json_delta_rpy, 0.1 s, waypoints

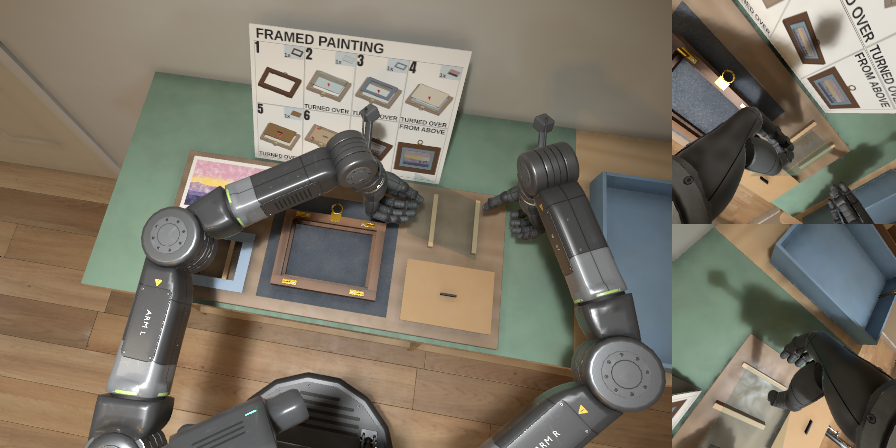R 597 -323 105, -1 48 -88, 1 -88 -48, 55, tips 15 12 125, 21 82 125, 4 82 125, -12 83 122, -27 84 110. L 587 -148 119, 2 -88 -48, -7 -48 88, 0, tips 15 -37 124, 21 -49 125, 5 -48 123, -13 -46 121, -28 -49 109. Base. Camera 199 -82 1012, 33 8 -94, 18 -98 -2

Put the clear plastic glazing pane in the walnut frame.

{"right": {"position": {"x": -13.5, "y": 18.7, "z": 0.0}, "rotation": {"roll": -0.7, "pitch": -0.2, "yaw": 0.0}, "grip": 0.59, "thumb": {"thumb_x": -0.2, "thumb_y": -0.1, "thumb_z": 0.0}, "index": {"index_x": 0.0, "index_y": -0.2, "index_z": 0.0}, "middle": {"middle_x": 0.0, "middle_y": 0.2, "middle_z": 0.2}, "ring": {"ring_x": 0.0, "ring_y": -0.6, "ring_z": 0.0}, "little": {"little_x": -0.1, "little_y": 0.7, "little_z": 0.0}}, "left": {"position": {"x": -16.7, "y": 40.5, "z": -0.7}, "rotation": {"roll": 1.7, "pitch": -0.3, "yaw": 0.1}, "grip": 0.01, "thumb": {"thumb_x": 3.6, "thumb_y": -28.8, "thumb_z": -14.0}, "index": {"index_x": -2.3, "index_y": 18.4, "index_z": -9.1}, "middle": {"middle_x": 0.0, "middle_y": 5.1, "middle_z": -2.7}, "ring": {"ring_x": 1.0, "ring_y": 3.4, "ring_z": -1.9}, "little": {"little_x": 0.1, "little_y": 0.1, "little_z": 0.0}}, "base": {"forward": 0.2, "left": -0.4, "turn_left": 0.0}}
